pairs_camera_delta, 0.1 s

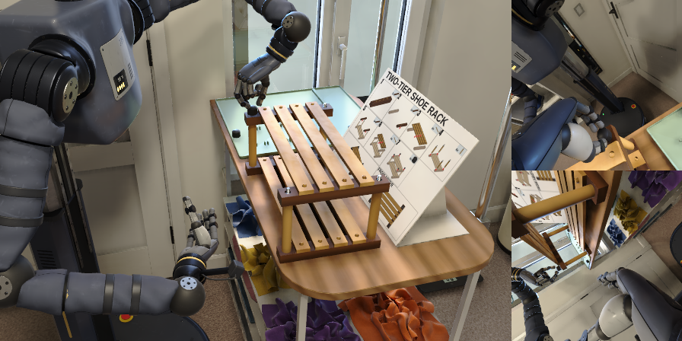R -123 82 1116, -21 -91 37, 32 29 90, 96, tips 15 -12 123, 21 106 124, 4 106 125, -13 107 122, -28 104 102. L -7 -180 1350, 0 83 55, 97 -14 20, 16, tips 15 -31 124, 23 -62 125, 6 -63 125, -9 -40 66, -21 -39 60. Base. Camera 806, -1 -84 -55

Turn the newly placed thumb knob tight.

R: position x=+0 y=+0 z=+0 thumb thumb_x=+0 thumb_y=+0 thumb_z=+0 index index_x=+0 index_y=+0 index_z=+0 middle middle_x=+0 middle_y=+0 middle_z=+0 ring ring_x=+0 ring_y=+0 ring_z=+0 little little_x=+0 little_y=+0 little_z=+0 | L: position x=-1 y=+0 z=+0 rotation rx=-0.7 ry=-23.4 rz=-15.4 grip=+1 thumb thumb_x=+0 thumb_y=+0 thumb_z=+0 index index_x=+0 index_y=+0 index_z=+0 middle middle_x=+0 middle_y=+0 middle_z=+0 ring ring_x=+0 ring_y=+0 ring_z=+0 little little_x=+0 little_y=+0 little_z=-1
